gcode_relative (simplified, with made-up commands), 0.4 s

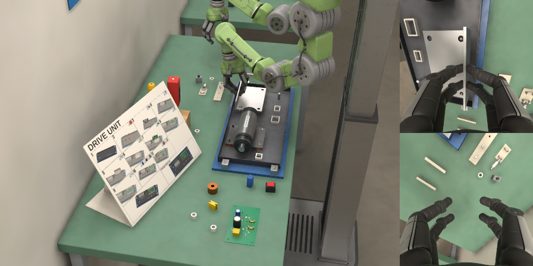R 473 -342 168, 0 1 -100, 79 61 1, 51, tips 19 -34 147, 18 33 146, -18 33 146, -18 -33 146. L 341 -87 76, -22 1 -97, 97 0 -22, 0, tips 18 5 144, 18 -9 146, -18 -8 146, -18 5 144. Base. Camera 106 1711 1246, 17 -78 -61, -98 -20 -2

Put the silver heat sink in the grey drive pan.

T1 G91 G1 X0.0 Y0.0 Z0.0 A0.0 B0.0 C0.0 S51.1
T2 G91 G1 X0.6 Y1.0 Z-8.8
T2 M100 (thumb) 0.0 1.1 0.6
T2 M100 (index) 0.0 0.1 -1.0
T2 M100 (middle) 0.0 0.1 -1.0
